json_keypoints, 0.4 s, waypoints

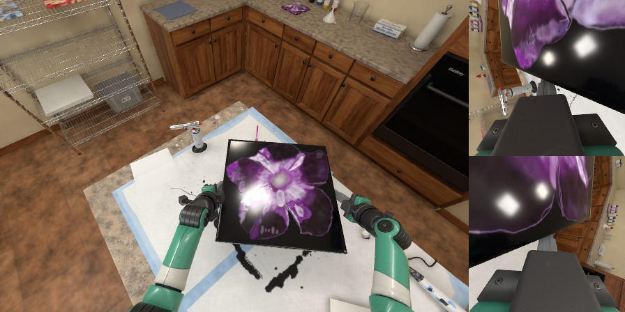R 548 -371 1095, 73 10 -68, 68 -24 69, 0. L 581 49 1094, 70 -23 -68, -71 -12 -69, 0. Base. Head 0 57. Camera 269 0 1783, 54 0 -84, 0 -100 0
{"right": {"points": [460.5, -383.2, 1176.4, 541.1, -368.3, 1088.1, 554.7, -373.1, 1101.9]}, "left": {"points": [497.7, 76.6, 1175.6, 574.0, 47.8, 1087.0, 588.3, 50.2, 1100.8]}, "base": [0.0, 0.0, 0.000], "head": [0.000, 1.001]}

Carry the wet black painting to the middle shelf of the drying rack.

{"right": {"points": [513.6, -325.5, 1215.3, 594.1, -305.2, 1128.1, 607.8, -309.5, 1142.1]}, "left": {"points": [531.2, 123.9, 1217.1, 609.9, 97.6, 1129.8, 623.9, 100.8, 1143.8]}, "base": [0.1, 0.1, 0.000]}
